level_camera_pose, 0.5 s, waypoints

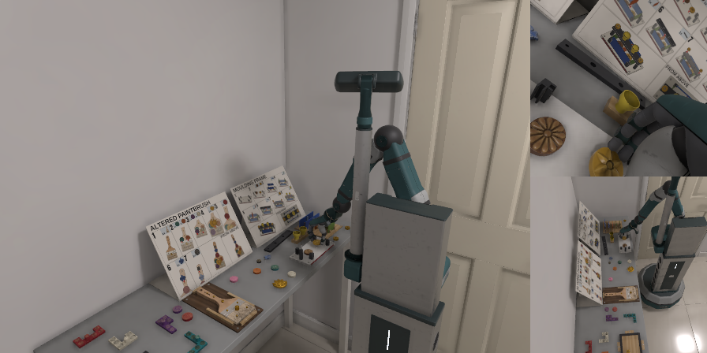R 209 827 1468, 0 100 0, -69 0 73, 33, tips 15 21 124, 21 70 126, 4 68 125. Base. Camera 870, -1 33 94, 100 3 0
R552707617500600500431500573033t500500500i500500500m500500500 B500500500

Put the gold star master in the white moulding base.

R552708618500600500431500573017t501511498i499492498m500497499
